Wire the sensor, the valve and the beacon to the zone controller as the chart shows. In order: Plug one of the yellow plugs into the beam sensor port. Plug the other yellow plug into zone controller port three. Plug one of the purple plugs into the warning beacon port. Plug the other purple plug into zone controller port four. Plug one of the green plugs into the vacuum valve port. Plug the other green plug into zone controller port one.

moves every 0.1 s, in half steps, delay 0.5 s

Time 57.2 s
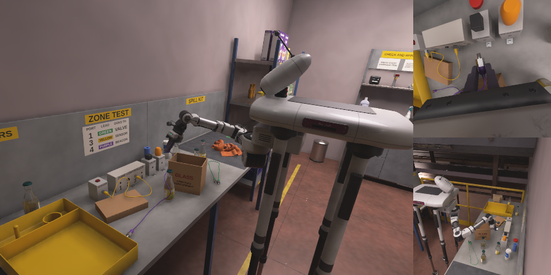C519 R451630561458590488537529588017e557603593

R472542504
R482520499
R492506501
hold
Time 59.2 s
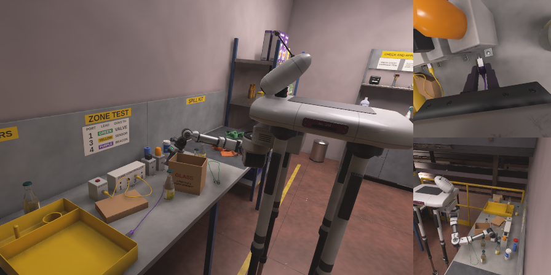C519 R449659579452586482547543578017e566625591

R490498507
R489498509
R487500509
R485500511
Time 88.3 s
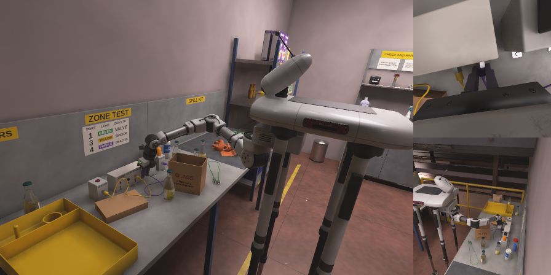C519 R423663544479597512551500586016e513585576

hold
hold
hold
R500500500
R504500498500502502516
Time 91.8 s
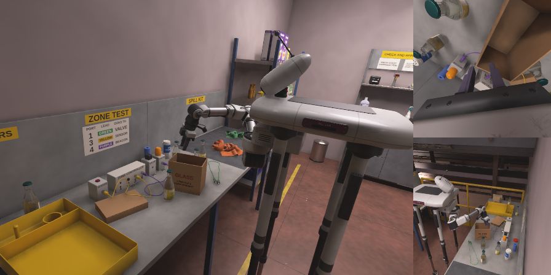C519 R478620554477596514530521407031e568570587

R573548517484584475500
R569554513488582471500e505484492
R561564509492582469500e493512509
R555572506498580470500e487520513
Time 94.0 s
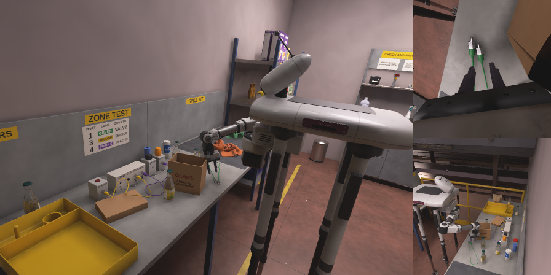C519 R523660563526596498405526481031e590579586

R506512496500504506500
R512524493499508510500
R513536491499510512500
R511538491499508510500
R508536495
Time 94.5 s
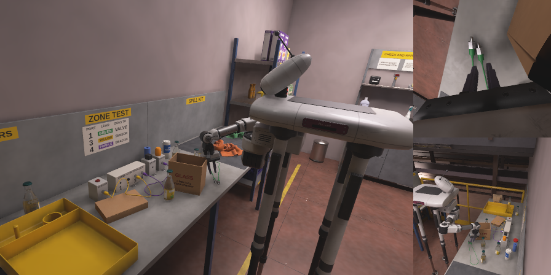C519 R523660563526596498405526481019e590579586

R504528500
R504520500
R502512500
hold
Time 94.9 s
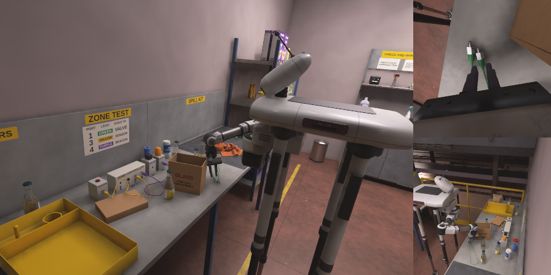C519 R525666561519598497403519487019e596582585

hold
R500504500500500500480
hold
hold
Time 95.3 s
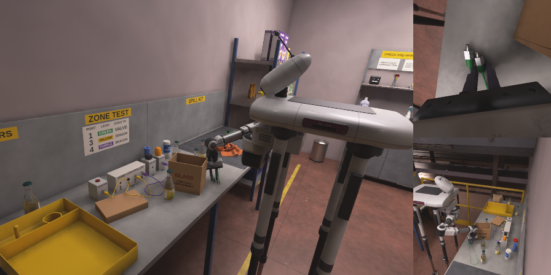C519 R526671561518598496402518487019e597585585

hold
hold
hold
hold
hold
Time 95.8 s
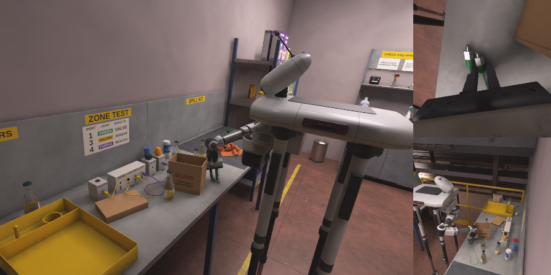C519 R526671561517598496402517487015e598586585

R502490500
R500472502
R499438510500498500500
R498408520500492500500e521456480
R497394538500476502500e524458476
R494396557500460504500e524466476
R491408571504446506500e527480480
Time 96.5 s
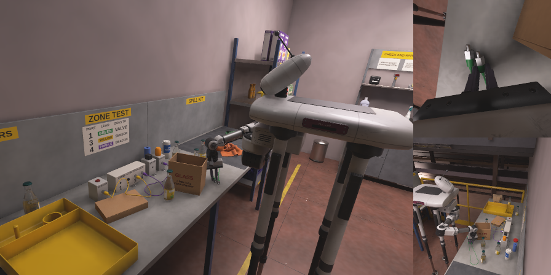C519 R526670561518598496402517487014e598585585

R490420581509434509500
R489430589513426511500
R487438593515424511500
R485444595517424509500
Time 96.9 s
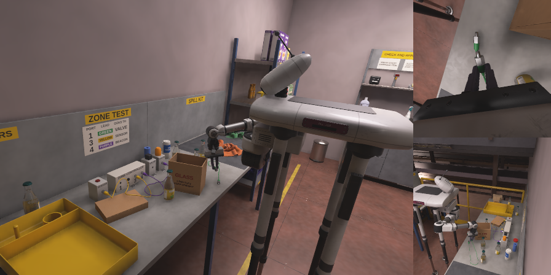C519 R525651567517599499404516476014e602577581

R485446595519424507500
R483446596520424502500
R479446592518426499500
R460448577516426493500
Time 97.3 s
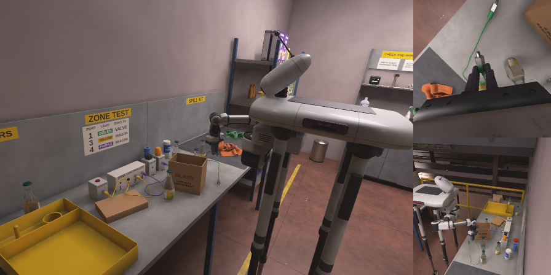C519 R523637582509599509421513440014e608575577

R436454557513424489500
R417476514511424487500
R408498473509426485500
R409514443509426485500
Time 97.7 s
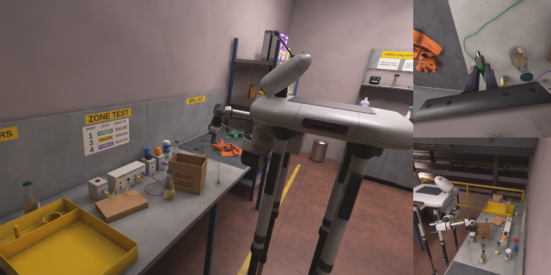C519 R520623604493597524469521407014e611579576

R414520428509426487500
R420526424509426489500
R422526424507426487500
R422526426507426487500
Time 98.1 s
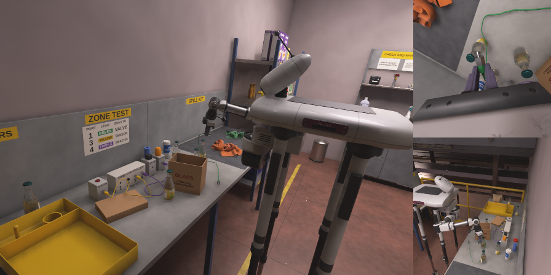C519 R506616613486595526523529407014e602578581

R422526424509426487500e425512518
R424526424513426483500e415508514
R426526425514428477500
R428526427516430469500
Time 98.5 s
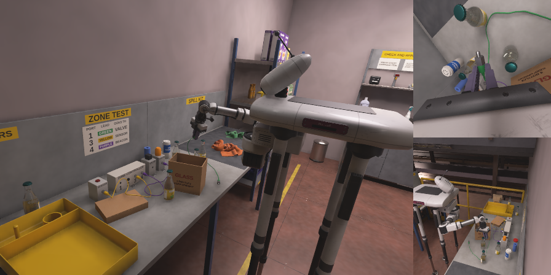C519 R490620600482595525565530431014e589579587

R430526429517432463500
R433524431519434454500
R435522433520434450500
R435526435520436448500
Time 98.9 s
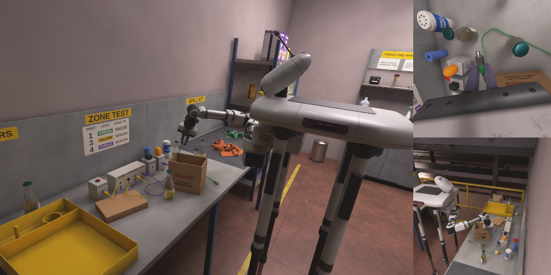C519 R474625584480596521594525477014e572580590

R435530439518438448500
R435546441515442455500
R440566448509448463500
R460588473504462474500e431536459
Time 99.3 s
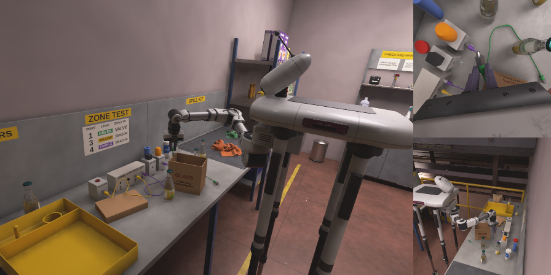C519 R457631568498596527594492534014e545576587

R480600500503474484500e462532479
R497586514500486494500e488524497
R505560520e503518508
R509536517e507516512
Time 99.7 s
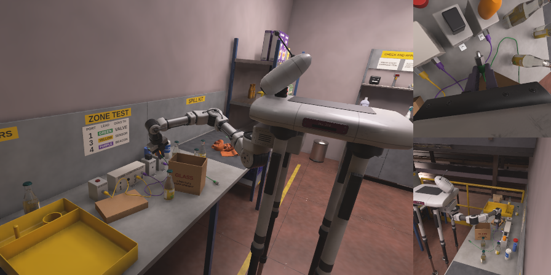C519 R443640555516590541562458566014e515575574

R507522510
R502508504500500500500
hold
hold
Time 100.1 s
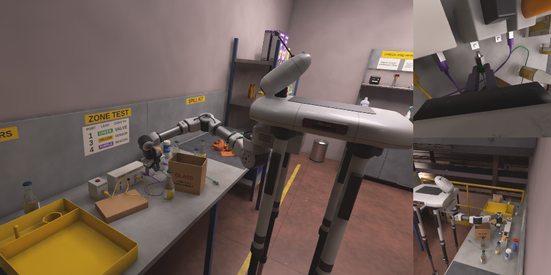C519 R440658555518587545545452575014e505582568

R502500500
hold
R500500500
hold
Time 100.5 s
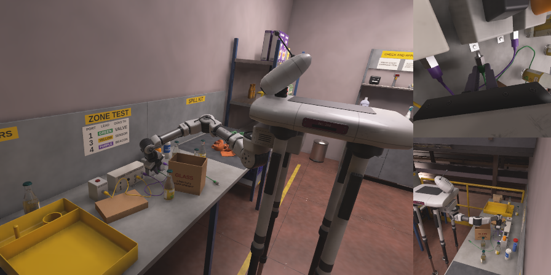C519 R441662557518587545546452575014e506585570

hold
hold
R500498502
R498498506
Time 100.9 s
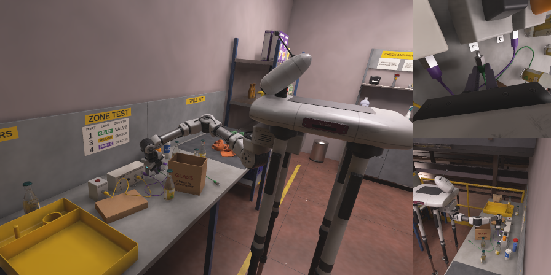C519 R441662557518587545546452575014e506585570

R497496510
R497496512
R497496512
R497496510
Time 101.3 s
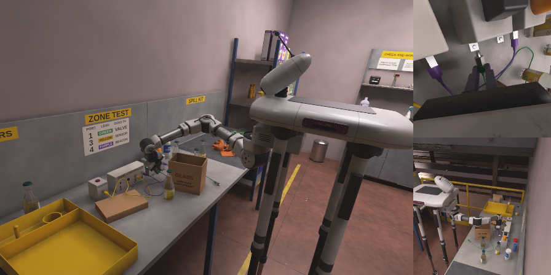C519 R441662557518587545546452575014e506585570

R497496510
R497500510
R495506510
R495508508
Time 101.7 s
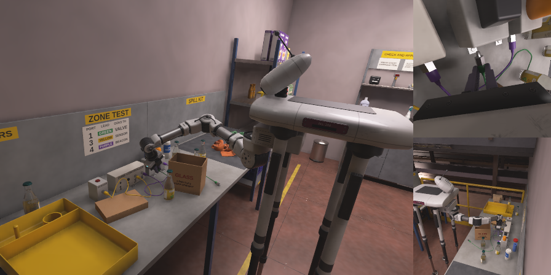C519 R440661559518587545545452575014e506584570

R494504506
R492500505
R490498505
R488498507500500500500
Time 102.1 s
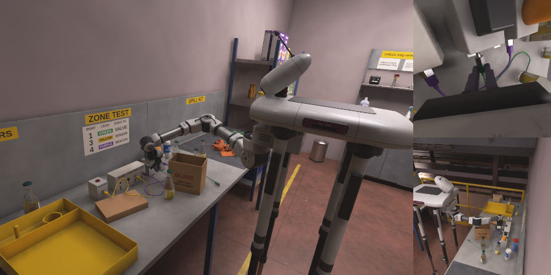C519 R440661561518587545546452575014e507584571

R487498509
R487500509
R483500509
R481500511
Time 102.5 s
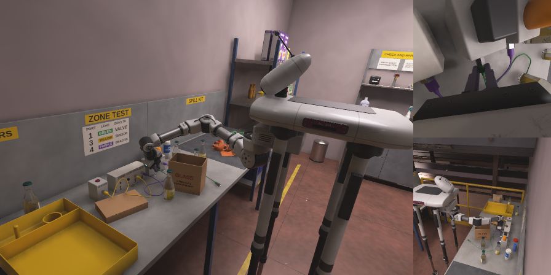C519 R438662562518588545546452575014e506585570

R481500511
R479500514
R475500516
R498504500500500500500
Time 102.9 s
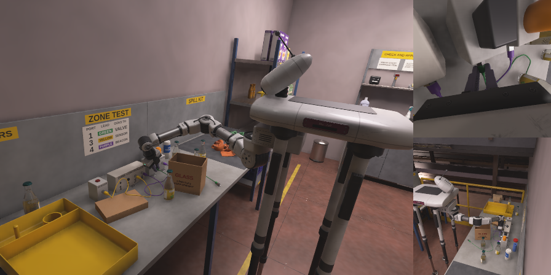C519 R437662563520588544545452575014e505586570

hold
hold
hold
hold
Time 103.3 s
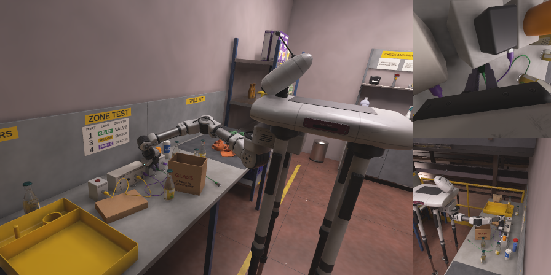C519 R436661564521588543545452575014e504586569

hold
R504504498
R506504498
hold
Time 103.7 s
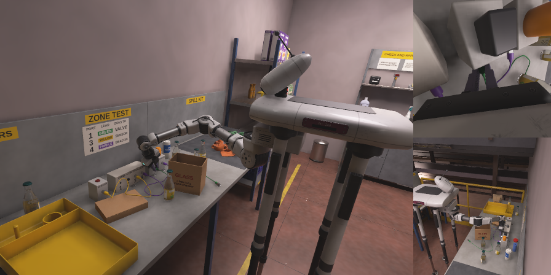C519 R436661564521587544545452575014e504586569

hold
R500500500500500500500
hold
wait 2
R500500500500500500518
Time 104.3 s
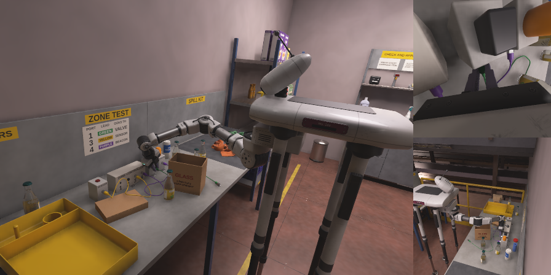C519 R436661564520588544545452575014e504586569

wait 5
R502496498
R501490492500500498500
R496472480498502498500
R487440465498506502500
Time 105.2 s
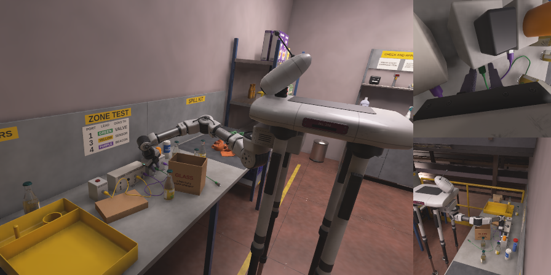C519 R436661564520588544545452575032e504586569

R483414455499514510500
R482400449496528520500
R490400453490542533500
R503406460483552545500
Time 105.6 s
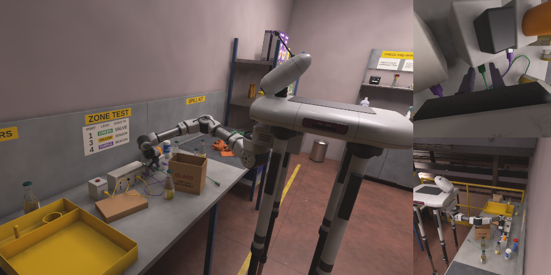C519 R436660563521587544545452575032e504585569

R520416472476560554500
R539428485472562556500e605478566
R556440498472564554500e620510577
R571452513472566550500e632522574
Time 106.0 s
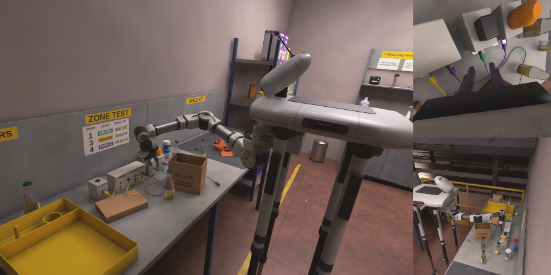C519 R434647556520589541553455572032e503578565

R582464524473570542500
R591474531476572530500
R595482535479574520500
R597484537483574511500
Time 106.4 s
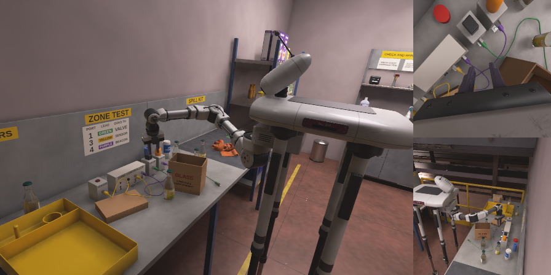C519 R437626548497597522590493543032e519570574

R599484539483576507500
R599484539484576505500
R599484539484576505500
R599484539486576505500
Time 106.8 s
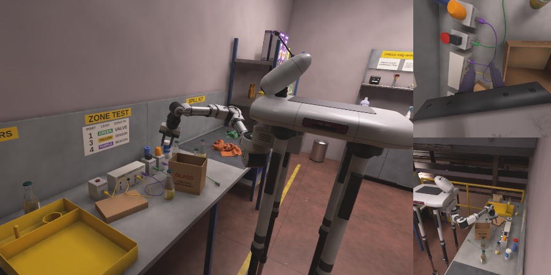C519 R454618552475596512596526493032e546572587

R601486538486576505500
R603488536488576505500
R603496534488576503500
R602510528484574499500
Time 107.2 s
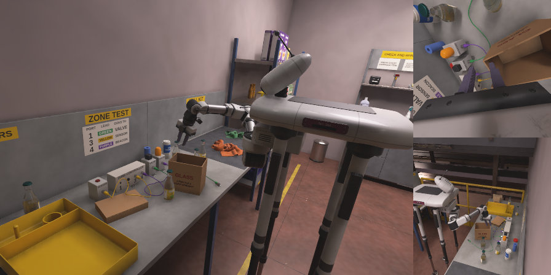C519 R472615558475596514579529446032e569570587

R598528519477574492500
R589550503471574486500
R573568490465572483500
R555580480460572479500
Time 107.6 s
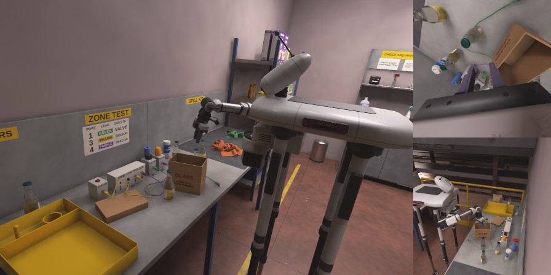C519 R496611567480596517531523408032e592568582

R538588471460570477500
R524594466464568477500e494538521
R515600463472560480500e494558527
R511606461483548483500e496554522
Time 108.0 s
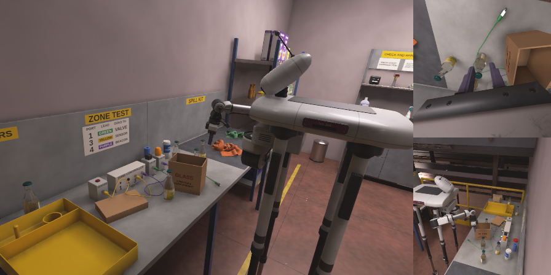C519 R514615570490599512484511402032e609568574

R511604463491532489500
R510588471498516494500
R506564479
R503538488
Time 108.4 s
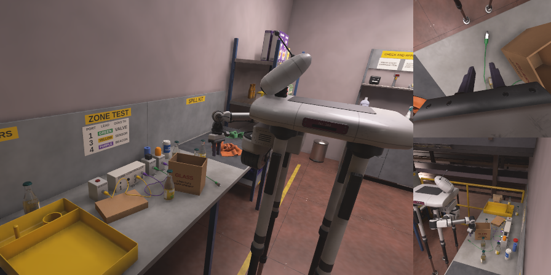C519 R525635564506598481432490427032e611573575

R502520494
hold
hold
hold
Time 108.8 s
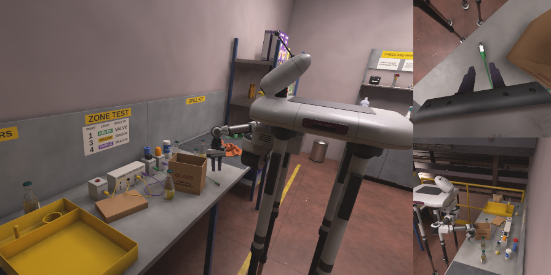C519 R527654557509595471416491447032e610583579

hold
hold
R499512492498498500491
R499526482498496500500
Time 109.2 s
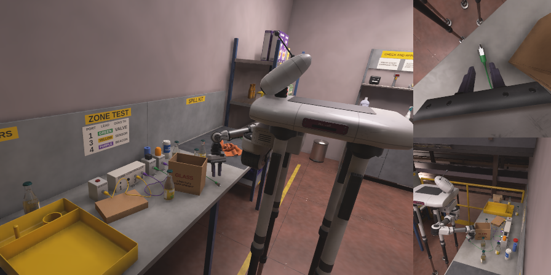C519 R528661555509595471415492448032e609585579

R500540476498494500500
R504546478500494500500
R505536484500496500500
R503522492
R500510498
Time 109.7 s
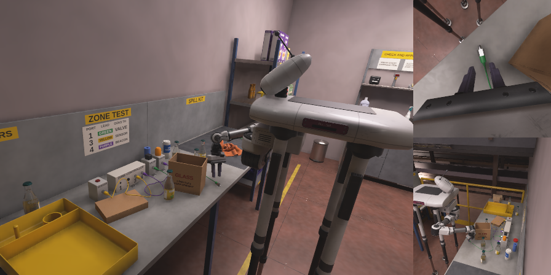C519 R528662555509595471415491447032e609585580

hold
R500504500500500500477
hold
hold
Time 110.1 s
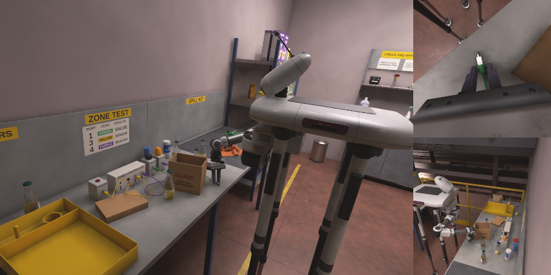C519 R528670550510595470418491444023e607589581

hold
hold
hold
hold
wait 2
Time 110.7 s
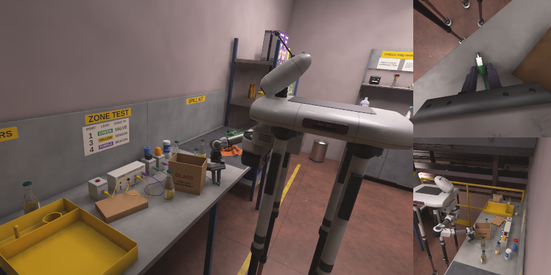C519 R528671550510595471418492444023e607590582

hold
R498490498
R496474502498500502500
R491444517498498502500
R485416535500496502500e503468492
R478404550500488506500
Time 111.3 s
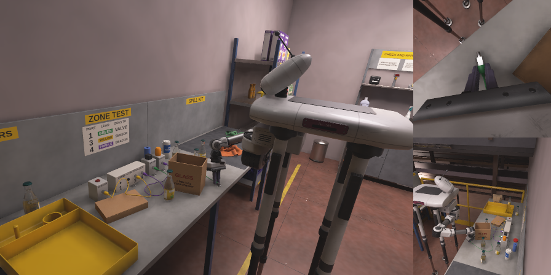C519 R529671550511595471418492444014e607589582

R474404560503480510500
R469406567507470514500
R467410571513462517500
R466414575520454521500
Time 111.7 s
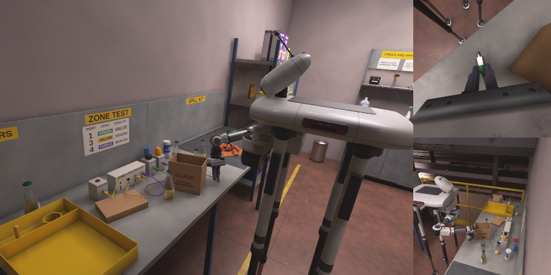C519 R527663552509595470418490443014e608587581

R466416577526448522500
R466416577532446522500
R466418577536446519500
R468418577535446513500
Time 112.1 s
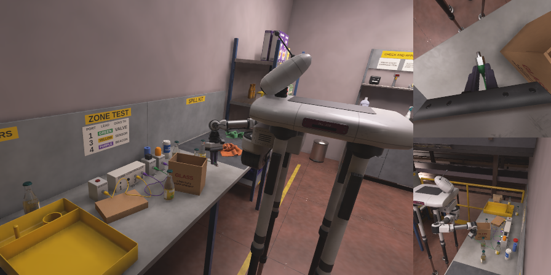C519 R521643565506597475430487430014e607580579

R466416577535446509500
R463416573535446505500
R457416565532446500500
R441420545524446496500
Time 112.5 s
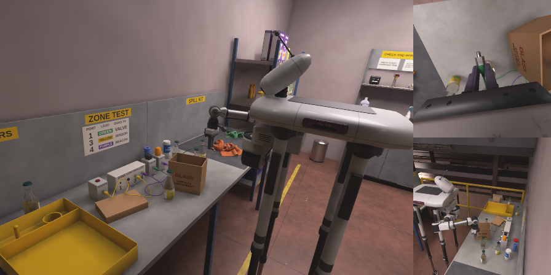C519 R514625581496600496463495407014e605577579

R425432518516446495500
R416460476512444495500
R415488442508444493500
R422512420506444494500
